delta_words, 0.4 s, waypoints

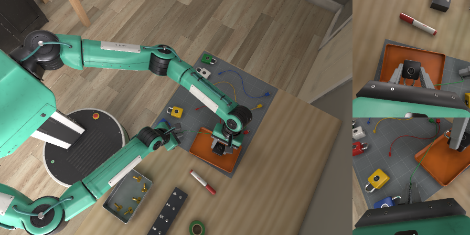R 16 904 229, 54 79 30, 53 -4 -85, 6. L 181 872 158, -15 94 -32, -89 1 45, 44. Camera 927, 0 95 32, 100 0 0

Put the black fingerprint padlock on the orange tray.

R down 6 near 1 tipaway 0 open 15 L left 1 down 5 cw 1 close 13
